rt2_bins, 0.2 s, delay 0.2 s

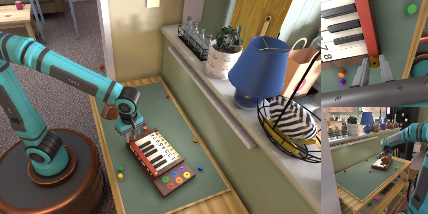R 522 66 77, 0 0 -100, -56 -83 0, 22. Camera 805 -502 863, -19 70 -68, 95 31 5

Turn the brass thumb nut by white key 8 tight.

0 129 128 128 128 128 44 212
